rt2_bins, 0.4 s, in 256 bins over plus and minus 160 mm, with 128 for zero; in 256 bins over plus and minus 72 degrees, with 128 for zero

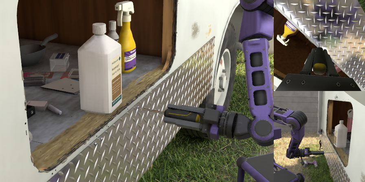R 357 348 -22, 71 71 0, -54 54 -65, 28. Camera -585 794 461, 87 -32 -37, -35 -94 0

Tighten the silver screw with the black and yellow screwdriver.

0 128 128 128 65 74 145 255
